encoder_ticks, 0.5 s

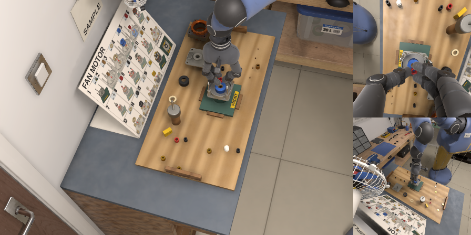R joints 0 122 -13 107 -68 26 145, 527 -734 143, 0 0 -100, 80 -60 0, 2, tips 0 -13 176, 15 10 178, -15 12 178. Torso joints 572. Base. Camera 863 11 1330, -11 -49 -87, -92 37 -10
2050,3431,1899,3271,1275,2345,3703,2,0,-13,176,15,10,178,-15,12,178,572,0,0,2048

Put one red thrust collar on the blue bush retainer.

2039,3416,1890,3278,1293,2320,3712,0,0,-10,175,15,9,177,-15,9,177,573,0,0,2048
